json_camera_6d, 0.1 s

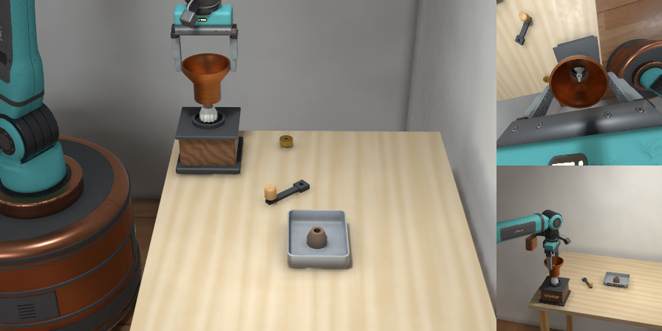R -85 -204 1643, 2 84 54, -100 -1 5, 100. Camera 939, -2 -84 -54
{"arm": {"position": [-0.085, -0.204, 1.643], "rotation": [-0.051, 0.540, -0.840, -0.999, -0.011, 0.053], "gripper": 0.100}}

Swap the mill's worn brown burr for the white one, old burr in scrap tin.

{"arm": {"position": [-0.085, -0.178, 1.660], "rotation": [-0.042, 0.540, -0.840, -0.999, -0.007, 0.046], "gripper": 0.091}}
